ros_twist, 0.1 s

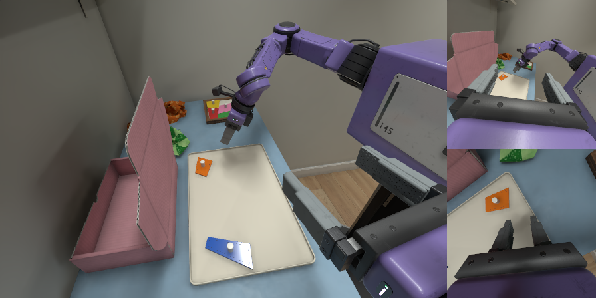R 463 -311 98, 34 -20 -92, -49 -87 1, 38. L 447 107 335, 5 -100 -8, -100 -5 5, 94. Base. Camera 602 233 516, -17 -74 -65, -96 27 -6

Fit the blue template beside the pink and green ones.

right_twist: {linear: {x: 0.057, y: 0.233, z: -0.004}, angular: {x: -0.01, y: -0.01, z: 0.72}}
right_gripper: {position: 0.038}
left_twist: {linear: {x: 0.000, y: 0.000, z: 0.000}, angular: {x: 0.00, y: 0.00, z: 0.00}}
left_gripper: {position: 0.094}
cmd_vel: {linear: {x: 0.000, y: 0.000}, angular: {z: 0.00}}
